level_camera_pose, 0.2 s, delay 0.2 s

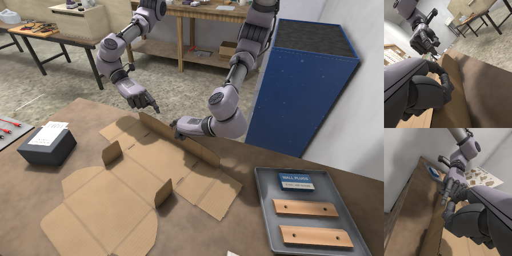R -174 466 588, 26 95 -20, 71 -33 -62, 0, tips 33 78 95, 26 110 121, 5 40 64, -11 37 59, -27 36 54. L -31 509 480, -36 93 6, 80 34 -50, 0, tips 32 -78 95, 26 -110 121, 5 -39 62, -11 -38 59, -27 -36 54. Base. Camera 561, 1 69 73, 100 -1 0
R457617397526595480571467438000t500500500i500500500m500500500r500500500l500500500 L492627370464593506580534450000t500500500i500500500m500500500r500500500l500500500 B500500500

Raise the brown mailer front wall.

R447626413516598485567478429000 L493630371464593506580534451000i500500501m500501507r501501500
